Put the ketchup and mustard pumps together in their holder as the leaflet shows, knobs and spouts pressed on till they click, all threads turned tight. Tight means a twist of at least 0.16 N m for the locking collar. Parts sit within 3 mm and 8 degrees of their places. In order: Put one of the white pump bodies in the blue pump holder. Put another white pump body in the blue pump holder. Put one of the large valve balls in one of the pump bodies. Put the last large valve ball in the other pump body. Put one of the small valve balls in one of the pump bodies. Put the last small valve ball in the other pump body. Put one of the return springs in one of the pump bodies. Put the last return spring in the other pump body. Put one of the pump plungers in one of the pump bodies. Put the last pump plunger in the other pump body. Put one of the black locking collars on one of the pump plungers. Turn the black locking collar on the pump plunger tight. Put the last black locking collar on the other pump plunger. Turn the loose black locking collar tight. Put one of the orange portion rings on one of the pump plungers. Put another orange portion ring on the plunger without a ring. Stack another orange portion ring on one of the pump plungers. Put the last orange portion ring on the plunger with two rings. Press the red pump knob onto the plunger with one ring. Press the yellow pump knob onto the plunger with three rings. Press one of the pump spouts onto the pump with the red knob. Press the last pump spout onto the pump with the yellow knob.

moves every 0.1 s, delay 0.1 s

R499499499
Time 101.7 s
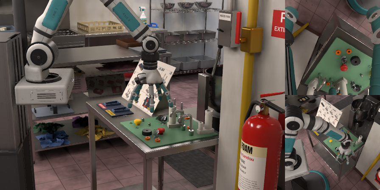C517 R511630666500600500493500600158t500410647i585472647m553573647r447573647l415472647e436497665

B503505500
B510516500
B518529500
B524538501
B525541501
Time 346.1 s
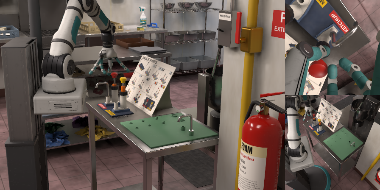C517 R454632829498600499466500594025t500480647i610465632m512516647r488516647l390464632e428526740

R533487463500500500500i502499498
R537496459i504499496
R537499459
R536499459500500499500l498499498
R536499459
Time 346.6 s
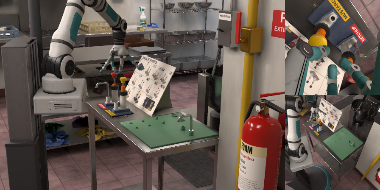C517 R474629808498600500466499594025t500480647i611465631m512516647r488516647l388464630e433519728

R536499459500499499500l499500499
R537500459
R537499459
R536499459500500499500
R536499459
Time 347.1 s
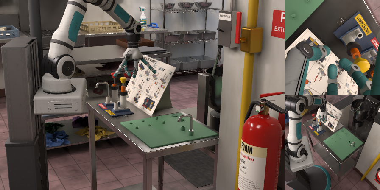C517 R494629787499600501465499594025t500480647i611465631m512516647r488516647l387464629e437516718

R536499459
R536499459
R536499459500500498500
R536499459
R536499459
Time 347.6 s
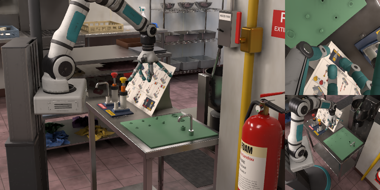C517 R513629766500600501465499593025t500480647i611465631m512516647r488516647l387464629e443516711

R536502459
R535505459499499499500
R535509460
R535512461500500499500
R534516461
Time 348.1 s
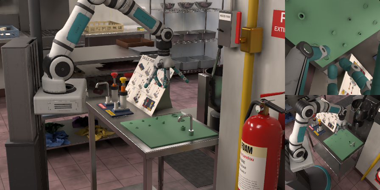C517 R533633744501600501464499593025t500480647i611465631m512516647r488516647l387464629e453519706

R533519462500500499500
R532521463
R532522463500500498500
R532521462
R532521463
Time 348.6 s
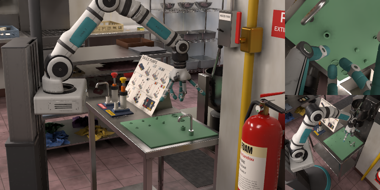C517 R551645725502600501464499593025t500480647i611465631m512516647r488516647l387464629e466527702

R528518468500499499500
R522514475
R513508484
hold
hold
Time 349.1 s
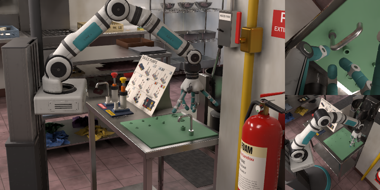C517 R561652714502600501463499593025t500480647i611465631m512516647r488516647l387464629e475534698

hold
R498508499500501499500
R498516498500502499500
R498521498500502500500
R499521499501502500500t500503500i502499498m499499500r501499500
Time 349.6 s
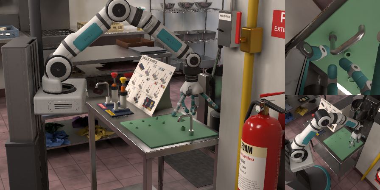C517 R561657714503600501465500594025t500480647i611465631m512516647r488516647l387464629e476536698

R499517499t500506500m497496500r503496500
R498511499
R498504499500500499500t500506500m497496500r503496500
R499501499t500506500m497495500r503496500
Rt500506500m497496500r503496500
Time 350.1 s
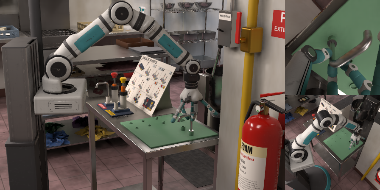C517 R561663714504600502466500594012t500487647i611464631m509512647r491512647l387464629e478538699

Rt500506500m497495500r503496500
R499497499t500505497m497496498r503497498l501500501
R498489499t500514490i499500501m493490492r507490492l504501504
R496479501t500522484i496501503m488484487r512484487l506502505
R487469509500500500500t500524483i493502505m487483485r513483486l506502505
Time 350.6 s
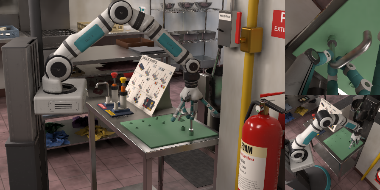C517 R560659714504600502466500594007t500490646i610464632m507510647r493510646l390464632e476536698

R476465519t500522484i493502506l506502505
R469466527i494502505l506502505
R465468531i494502504l506502505
R463470533500500501500i496501503l506502504
R462472533l505501504
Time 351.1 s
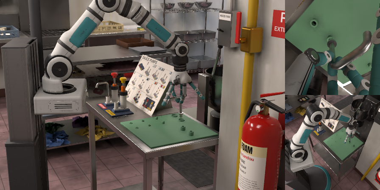C517 R545642729504600501466500594006t500491646i599468641m507510646r493510646l398467639e460523702

R460475532
R458479531500500501500i501500499r512483486l504501503
R455484531l502501501
R453489530t500521485l500500499
R451494528
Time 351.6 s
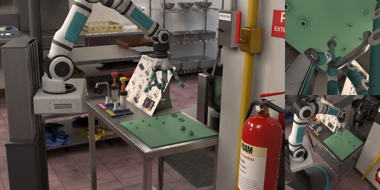C517 R522632746503600501466500594006t500491646i596469642m507509646r493510646l405469643e444515704

R450497527500499502500
R450499528
R451499530
R453499532
R456499535
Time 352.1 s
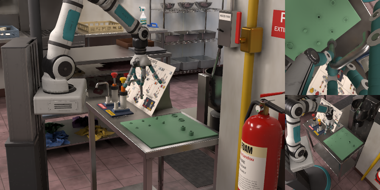C517 R496632762502600500465500594006t500491646i595469643m507509646r493510646l406469644e432511706

R460499539
R463499543
R466499545
R468500547
R469501547
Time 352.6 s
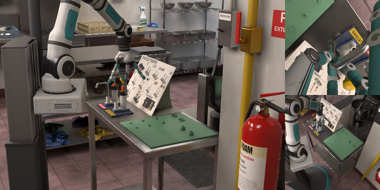C517 R477632785502600500465501594006t500491646i595469643m507509646r493510646l406469644e429513714

R470505545500500502500
R476518537
R483531526
R491535513
R497531503
